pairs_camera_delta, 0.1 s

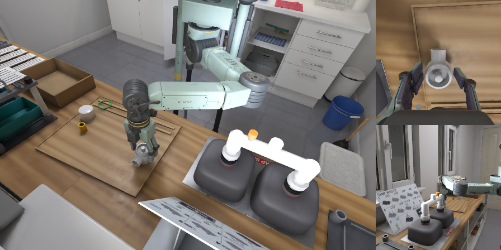R -158 92 729, -7 69 72, -90 -36 26, 70. Base. Camera 659, 7 -69 -72

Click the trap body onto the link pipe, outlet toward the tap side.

position x=-1 y=+5 z=+6 rotation rx=-0.1 ry=-0.1 rz=+0.0 | base forward=+0 left=+0 turn_left=+0.0
